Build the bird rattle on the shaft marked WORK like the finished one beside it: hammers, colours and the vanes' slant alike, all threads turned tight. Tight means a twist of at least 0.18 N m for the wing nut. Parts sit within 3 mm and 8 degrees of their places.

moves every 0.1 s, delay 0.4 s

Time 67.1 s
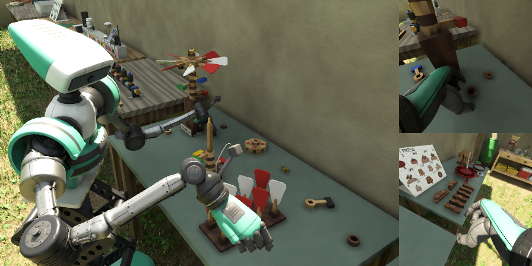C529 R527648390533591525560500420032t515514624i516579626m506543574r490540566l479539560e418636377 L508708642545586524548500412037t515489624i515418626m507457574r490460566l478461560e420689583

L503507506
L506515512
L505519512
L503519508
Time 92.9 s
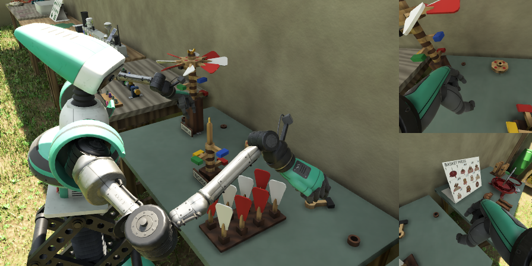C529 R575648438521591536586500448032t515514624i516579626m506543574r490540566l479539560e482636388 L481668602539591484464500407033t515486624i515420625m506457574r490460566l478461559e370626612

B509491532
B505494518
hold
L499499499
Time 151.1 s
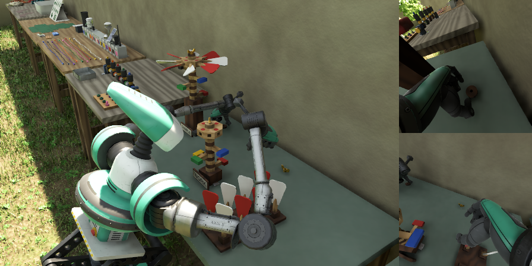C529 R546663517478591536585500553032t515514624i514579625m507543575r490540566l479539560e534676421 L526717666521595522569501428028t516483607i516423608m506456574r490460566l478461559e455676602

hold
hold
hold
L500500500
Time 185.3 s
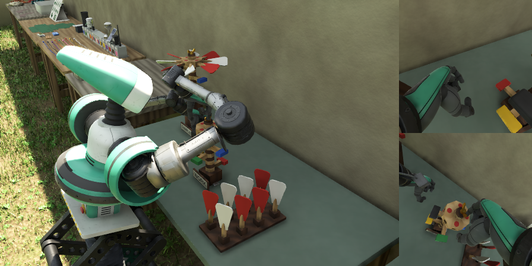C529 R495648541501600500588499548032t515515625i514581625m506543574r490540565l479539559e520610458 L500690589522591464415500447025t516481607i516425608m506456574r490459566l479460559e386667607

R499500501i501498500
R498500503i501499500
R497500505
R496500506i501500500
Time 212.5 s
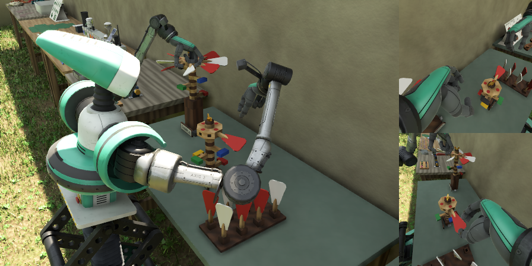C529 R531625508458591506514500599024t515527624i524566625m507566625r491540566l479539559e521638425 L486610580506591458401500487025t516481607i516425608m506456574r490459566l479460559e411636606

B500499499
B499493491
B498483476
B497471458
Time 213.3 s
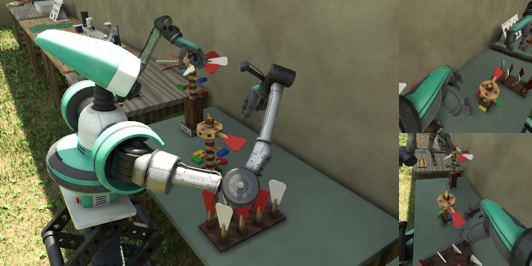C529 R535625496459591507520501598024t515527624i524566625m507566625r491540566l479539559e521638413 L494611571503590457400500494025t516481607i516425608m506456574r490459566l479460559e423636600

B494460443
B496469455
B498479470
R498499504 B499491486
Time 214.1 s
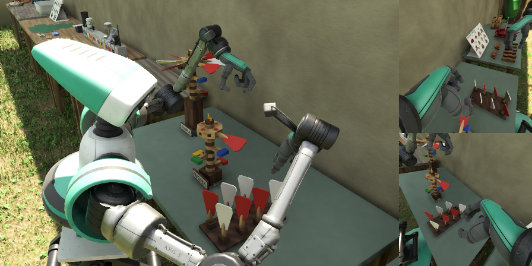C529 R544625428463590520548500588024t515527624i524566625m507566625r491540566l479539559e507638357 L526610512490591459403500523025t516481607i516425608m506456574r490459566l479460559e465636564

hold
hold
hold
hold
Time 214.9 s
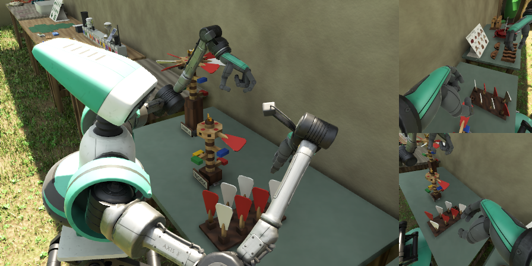C529 R544625430463591520548500588024t515527624i524566625m507566625r491540566l479539559e506638356 L526610513490591459403500523025t516481607i516425608m506456574r490459566l479460559e466636563

Lt499526509i507480507m500441538
Lm501453519
Lt499508498i504496499m501471502
Lt499503499m501488499
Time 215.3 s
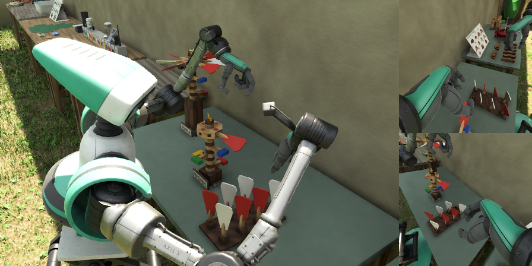C529 R544625430463591520547500588024t515527624i524566625m507566625r491540566l479539559e506638356 L526610513490591459403500523042t518489618i516411622m505454596r490459566l479460559e466636563

Li501498499
hold
hold
L498500487501508496500t500491501i500507501m500506500e497498502
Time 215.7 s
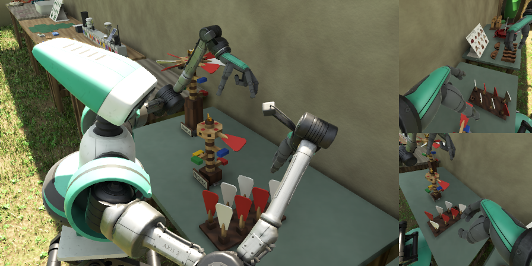C529 R544625430463591520547500588024t515527624i524566625m507566625r491540566l479539559e506638356 L526610513490591459403500523096t516511623i523395625m506399625r490459566l479460559e466636563

L495503474502516492500t500485501i500513501m500512500e498500501
L490511466503521488500t500485501i500515501m500513500
L487521464504524486500t499487500i500513500m500513500
L485527467504525485500t499487500i500513500m500513500
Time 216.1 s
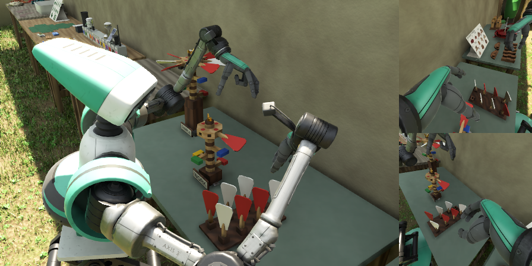C529 R544625430463591520547500588024t515527624i524566625m507566625r491540566l479539559e506638356 L526610511491591460404502527096t515511623i524396624m506395625r490459566l479460559e465636563

L484530470504526485500t500486500i500512500m500512500
L483532472504526485500t500487500i500512500m500512500
L483533474504525485500t500489500i500512500m500512500
L483534476504525484500t500491500i500511500m500512500
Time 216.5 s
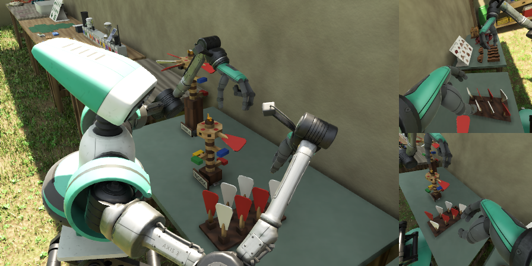C529 R544625430462591520547500588024t515527624i524566625m507566625r491540566l479539559e506638356 L521618497497594467420517558064t515492624i524414625m506412625r490459566l479460559e465643562

L484535479505525484500t500493500i500505500m500510500
L484536481505525484500t500498500i500504500m500504500
L484536483505525485500t500501500i500501500m500499500
L483537485506525485500t500496499i499504500m500501500r500500499
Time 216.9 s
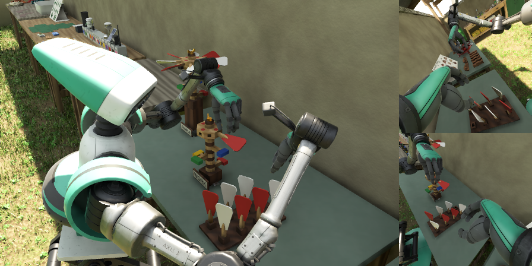C529 R544625430463591520547500588024t515527624i524566625m507566625r491540566l479539559e506638356 L515631488506596472448527581038t515479624i524427625m506425625r490459566l479460559e462652561

L483538488506525484500t500498500i500501500r500501500
L484539491506525484500t500497500i500501500m500502500
L484540494506525484500t500501500i500499500
L484541499506525484500
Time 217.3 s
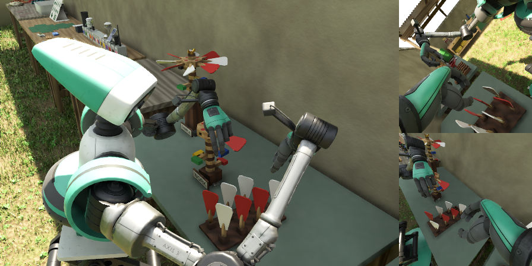C529 R544625430463591520547500588024t515527624i524566625m507566625r491540566l479539559e506638356 L508646480519595474488529595030t515476624i524432625m506430625r490459566l479460559e456663559

L485542504506524485500t500501500
L487536506505519488500
L490526507504514492500
L495514505502508496500
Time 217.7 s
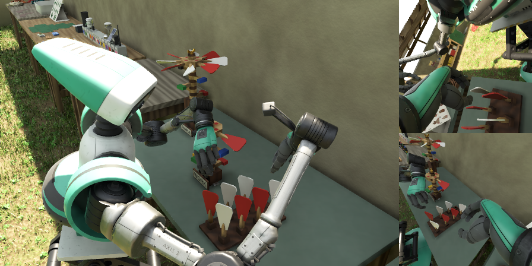C529 R544625430463591520547500588024t515527624i524566625m507566625r491540566l479539559e506638356 L501666477534590471534517593026t515474624i524433625m506432625r490460566l479460559e445672558

hold
hold
hold
L505509497501500500500
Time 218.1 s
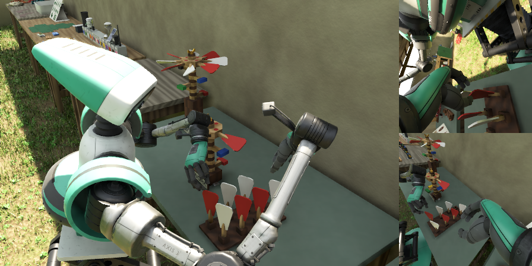C529 R544625430463591520547500588024t515527624i524566625m507566625r491540566l479539559e506638356 L497677479539586468554506584026t515474624i523433625m506432625r490460566l479460559e437674559

L510518495501501500500
L512521493
L510519493
L505511496
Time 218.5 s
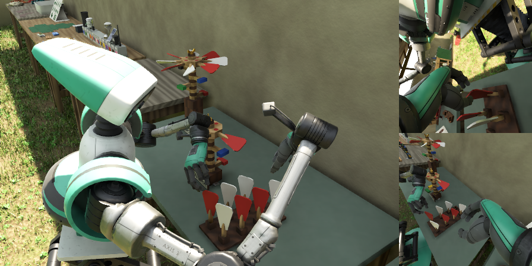C529 R544625430463591520547500588024t515527624i524566625m507566625r491540566l479539559e506638356 L497678479539586468555506584026t515474624i523433625m506432625r490460566l479460559e438674559

hold
hold
Lt500498500i500503500m500502500
Lt500495500i500505500m500504500
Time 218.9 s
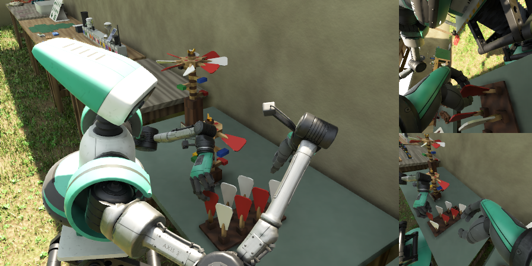C529 R544625430463591520547500588024t515527624i524566625m507566625r491540566l479539559e506638356 L502687476538587468555506583026t515474624i523433625m506432625r490460566l479460559e439677556

Li500505500m500504500
Lt500496500i500505500m500504500
Lt500496500i500505500m500504500
Li500505500m500504500
Lt500496500i500505500m500504500
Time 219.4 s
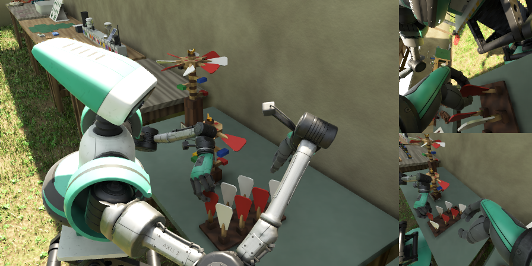C529 R544625430463591520547500588024t515527624i524566625m507566625r491540566l479539559e506638356 L502687476539587468555506583021t515471624i523436625m506435625r490460566l479460559e439677556

Lt500496500i500506500m500504500
Lt500496500i500506500m500504500
Lt500496500i500505500m500505500
Lt500496500i500502499m500505500
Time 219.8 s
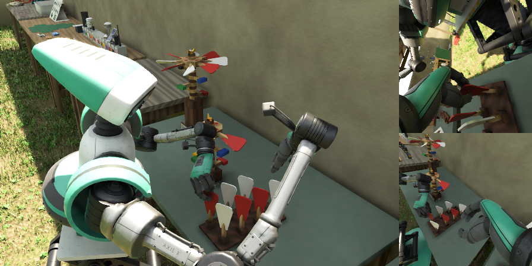C529 R544625430463591520547500588024t515527624i524566625m507566625r491540566l479539559e506638356 L502687476539587468555506583011t515467624i524442626m506440625r490460566l479460559e439677556

Lt500501500i500501499m500505500
Lt500497499i499504499m500500499
Lt501492497i499507498m500501498r500499499l500500499
Lt501486496i498508498m500502498r500500497l500500497
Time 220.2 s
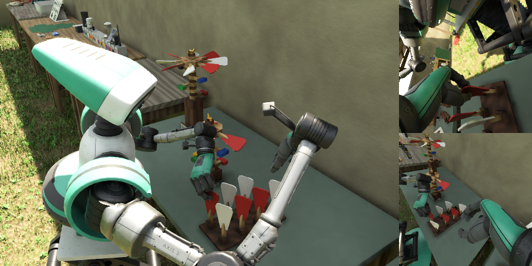C529 R544625430463591520547500588024t515527624i524566625m507566625r491540566l479539559e506638356 L502687476539587468555506583003t515464625i524447626m506445625r490460566l479460559e439677556

Lt501486495i498508497m500504498
Lr500500497
Li497509497m499505498r500500497l501499498
L500499500t501488496r500500497l501499498
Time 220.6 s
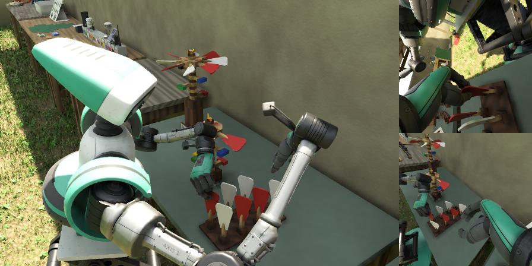C529 R544625430463591520547500588024t515527624i524566625m507566625r491540566l479539559e506638356 L502687476539587468555506583001t515463624i524448626m506447624r490460566l479460559e439677556

L500495500m499504498r500500497l501499498
L500491500r500500497l500500498
L500488500
L500486500i499508497r500499498l500500498
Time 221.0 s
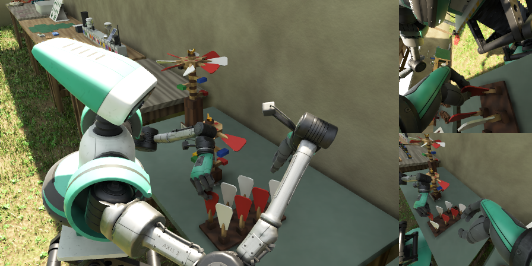C529 R544625430463591520547500588024t515527624i524566625m507566625r491540566l479539559e506638356 L502687476538587468555506583000t515462624i524448626m507447624r490460562l479460556e439677556

L500484500
L500484500
L500489500t503486495i499504498r499499499l500499499
hold
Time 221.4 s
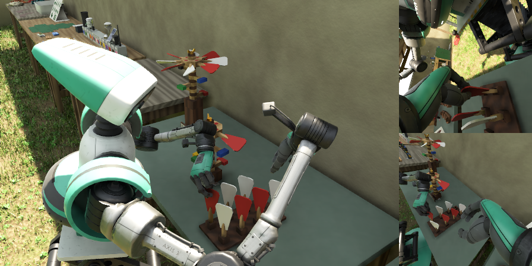C529 R544625430463591520547500588024t515527624i524566625m507566625r491540566l479539559e506638356 L502684476539587468555506583000t515463624i523449626m506448624r491460559l479460553e441676556

hold
Lm500505498r500499499
hold
hold
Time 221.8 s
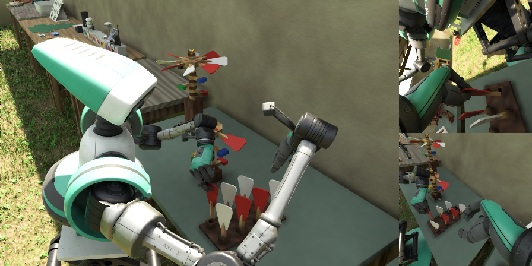C529 R544625430463591520547500588024t515527624i524566625m507566625r491540566l479539559e506638356 L502678476539587468555506583000t514463624i524451625m506447624r490459557l479459552e444675556

L500501500
hold
hold
hold
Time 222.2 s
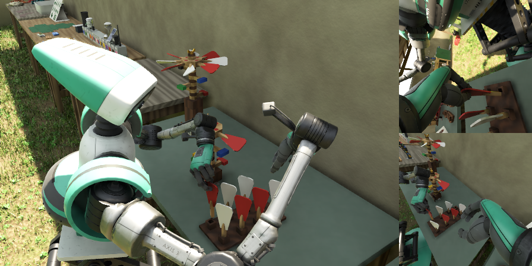C529 R544625430463591520547500588024t515527624i524566625m507566625r491540566l479539559e506638356 L502678476539587468555506583000t514463624i524451625m506447625r490458556l478458551e444675556

L499487507498498500500
L499474516495497501500
L497463525492495502500
L496456531490493503500e489492511
L494455537488492503500t505486495i499503499m499506497r500499499e483493510
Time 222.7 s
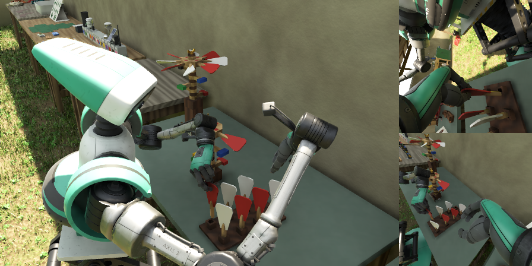C529 R544625430463591520547500588024t515527624i524566625m507566625r491540566l479539559e506638356 L502678476538587468555506583000t514463624i524451625m506447625r490458556l478458551e444675556

L491458541486491503500e477496509
L488462544485489504500e471500505
L485467547484488505500
L483471550482487505500
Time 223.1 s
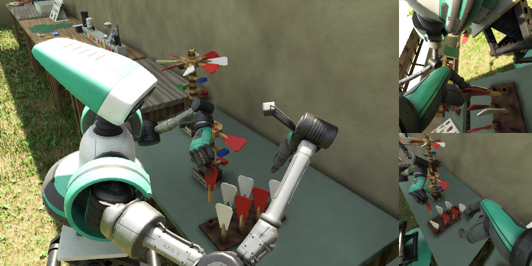C529 R544625430463591520547500588024t515527624i524566625m507566625r491540566l479539559e506638356 L501663486539584462549516586000t514463624i524451625m506447625r490458556l478458551e440672560

L482477552481486505500
L480482553480485506500
L478486554479484506500
L477491554479483506500
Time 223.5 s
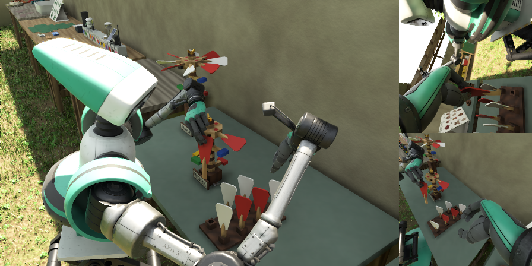C529 R544625430463591520548500588024t515527624i524566625m507566625r491540566l479539559e506638356 L497646504541577451534538586000t515463624i524450626m506447624r490457556l478458551e429672563

L476496555478482506500
L475500555477481506500
L474504554477481506500e479511480
L475509553477481506500e479509480
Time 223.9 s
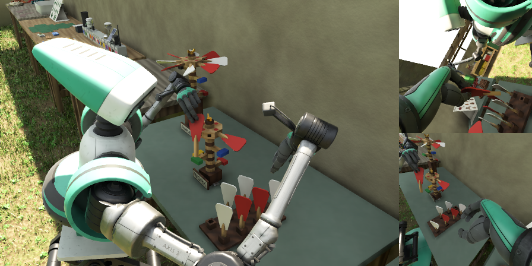C529 R544625430462591520548500588024t515527624i524566625m507566625r491540566l479539559e506638356 L489637527548564439512564576000t515463624i524450626m506447624r490457556l478458551e418679556

L476512552477480506500e482509479
L478516549477479505500e484509478
L479520545477479505500e485509477
L482525541477479505500e486509474
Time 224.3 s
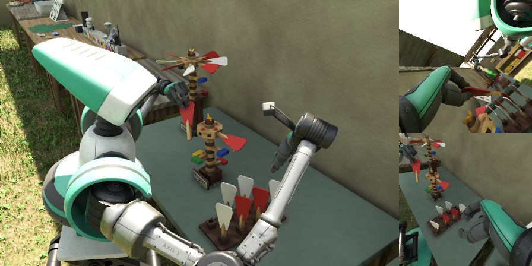C529 R544625430463591520548500588024t515527624i524566625m507566625r491540566l479539559e506638356 L478636553562546436485587547000t515463624i524450626m506447624r490457556l478458551e407686545

L486529536477479504500e489509471
L493535528477479504500e492511465
L500538518478480504500e495512461
L506534507482484503500e499511462
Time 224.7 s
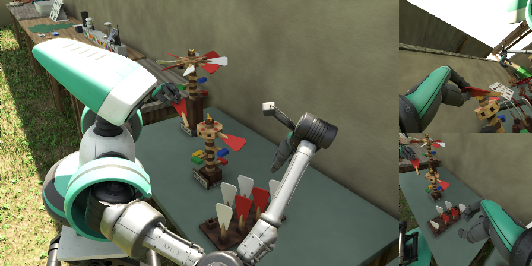C529 R544625430463591520548500588024t515527624i524566625m507566625r491540566l479539559e506638356 L471641571575532442470594514000t515463624i524450626m506447624r490457556l478458551e402689538

L509527500488488501500e502508469
L507515498494494501500e502504481
Le501501493
L500500500500500500500
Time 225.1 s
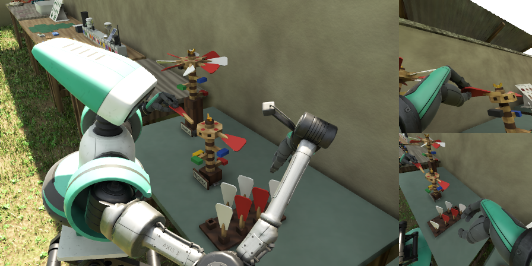C529 R544625430463591520547500588024t515527624i524566625m507566625r491540566l479539559e506638356 L469657585590520460466589468000t515463624i524450626m506447624r490457556l478458551e398695521

hold
hold
L499499499500501499500
L498498499500502499500
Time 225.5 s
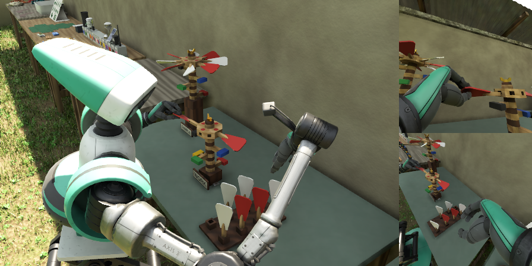C529 R544625430463591520547500588024t515527624i524566625m507566625r491540566l479539559e506638356 L471662585592518465468585459000t515463624i524450626m506447624r490457556l478458551e398696516

L498498500500503499500
L499499500501503498500
hold
L500500500500501500500
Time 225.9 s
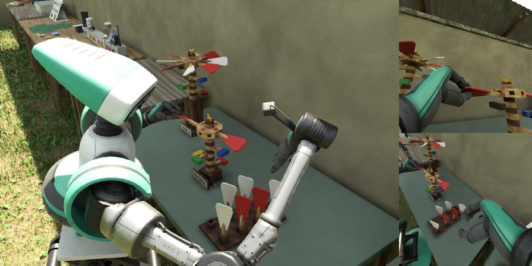C529 R544625430463591520547500588024t515527624i524566625m507566625r491540566l479539559e506638356 L471662585592517465468585459000t515463624i524450626m506447624r490457556l478458551e398696516

hold
hold
L500499500499498501500
L501499501497496502500
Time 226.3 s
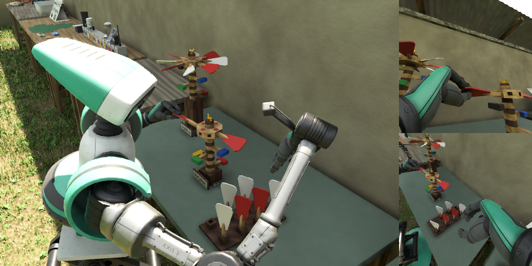C529 R544625430463591520547500588024t515527624i524566625m507566625r491540566l479539559e506638356 L470662585591516462469586461000t515463624i524450626m506447624r490457556l478458551e399696518

L501499501497496502500
L501499500497496502500
L500499500
hold
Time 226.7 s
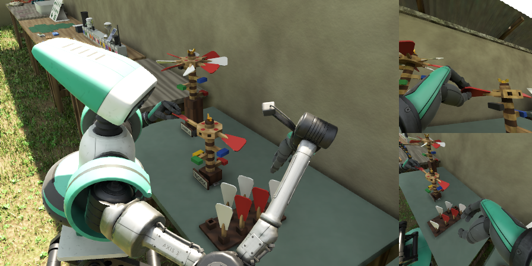C529 R544625430463591520547500588024t515527624i524566625m507566625r491540566l479539559e506638356 L470662585591517463468585459000t515463624i524450626m506447624r490457556l478458551e398696517

Lt503486496i498505498m500506497
hold
hold
L502500499
